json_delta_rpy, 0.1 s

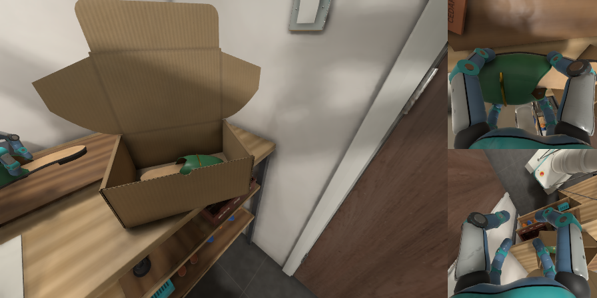R 348 -156 1125, 0 0 -100, 0 100 0, 52, tips 0 -33 123, 33 0 123, 0 33 123, -33 0 123. L 189 532 928, 6 -21 -98, 94 35 -1, 94, tips 0 52 123, 57 0 123, 0 -55 123, -42 0 123. Base. Head 24 36. Camera 155 36 1153, 74 33 -59, 41 -91 0

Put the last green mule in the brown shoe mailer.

{"left": {"position": {"x": 4.1, "y": -20.4, "z": 9.4}, "rotation": {"roll": -1.9, "pitch": -0.2, "yaw": -1.8}, "grip": 0.63}}
